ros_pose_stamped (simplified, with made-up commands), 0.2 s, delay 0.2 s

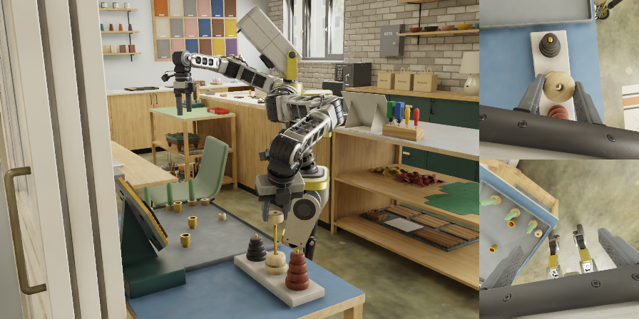R 465 -23 1183, 0 0 -100, 0 -100 0, 110. L 14 663 1003, 16 -39 -91, -92 -39 0, 42. Base. Camera -126 1788 1417, 19 -95 -23, -98 -19 -3
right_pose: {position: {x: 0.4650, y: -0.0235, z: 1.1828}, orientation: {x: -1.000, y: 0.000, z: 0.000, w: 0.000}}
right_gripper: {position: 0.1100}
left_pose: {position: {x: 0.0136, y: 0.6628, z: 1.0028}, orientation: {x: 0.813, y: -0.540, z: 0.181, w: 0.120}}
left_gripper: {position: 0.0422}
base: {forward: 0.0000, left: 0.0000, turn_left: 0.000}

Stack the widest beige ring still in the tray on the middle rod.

right_pose: {position: {x: 0.4650, y: -0.0234, z: 1.1827}, orientation: {x: -1.000, y: 0.000, z: 0.000, w: 0.000}}
left_pose: {position: {x: 0.0131, y: 0.6633, z: 0.9966}, orientation: {x: 0.813, y: -0.540, z: 0.180, w: 0.120}}
left_gripper: {position: 0.0361}
base: {forward: 0.0000, left: 0.0001, turn_left: 0.000}
